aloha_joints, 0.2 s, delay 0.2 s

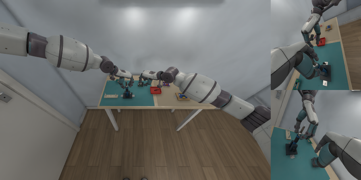R joints 72 47 -62 105 63 -35 0, 744 -66 911, 22 26 -94, 60 72 35, 11, tips 21 36 153, 23 80 155, 9 54 93. L joints 130 36 -134 103 103 -19 -5, 703 70 916, -2 0 -100, -50 86 1, 34, tips 22 -31 153, 34 -85 154, 9 -85 154. Torso joints 484. Base. Head 0 49. Camera 192 0 1445, 66 0 -75, 0 -100 0
[2.271, 0.634, -2.337, 1.802, 1.791, -0.324, -0.079, 0.28, 0.022, -0.031, 0.153, 0.034, -0.085, 0.154, 0.009, -0.085, 0.154, 1.256, 0.824, -1.091, 1.827, 1.105, -0.614, 0.001, 0.09, 0.021, 0.036, 0.153, 0.023, 0.080, 0.155, 0.009, 0.054, 0.093, 0.484, 0.000, 0.000, 0.000, -0.001, 0.850]

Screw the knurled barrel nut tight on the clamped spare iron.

[2.371, 0.562, -2.475, 1.861, 1.305, -0.246, 0.629, 0.28, 0.022, -0.031, 0.153, 0.034, -0.085, 0.154, 0.009, -0.085, 0.154, 1.261, 0.823, -1.089, 1.830, 1.101, -0.620, 0.007, 0.09, 0.021, 0.036, 0.153, 0.023, 0.080, 0.155, 0.009, 0.054, 0.092, 0.482, 0.000, 0.000, 0.000, -0.002, 0.850]
